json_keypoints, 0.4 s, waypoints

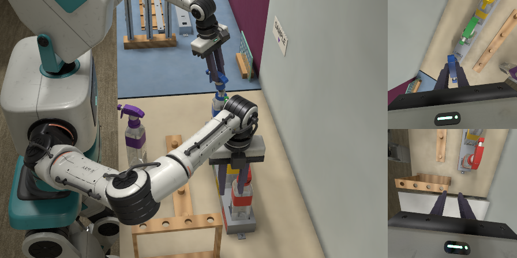R 479 -280 327, 0 0 -100, 100 -3 0, 36. L 536 228 302, 23 -3 -97, -78 -60 -17, 20. Base. Camera 268 -1012 1241, 11 72 -68, 99 -13 2
{"right": {"points": [479.1, -280.2, 447.3, 450.7, -278.8, 327.4, 506.9, -280.7, 327.3]}, "left": {"points": [508.1, 231.7, 419.1, 520.0, 216.2, 299.0, 551.3, 240.4, 305.7]}, "base": [0.0, 0.0, 0.000]}

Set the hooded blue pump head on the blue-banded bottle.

{"right": {"points": [479.4, -280.4, 447.0, 451.1, -279.1, 327.1, 507.2, -281.0, 327.0]}, "left": {"points": [494.7, 240.4, 404.6, 521.4, 225.4, 287.6, 544.7, 244.1, 294.5]}, "base": [-0.1, 0.0, 0.000]}
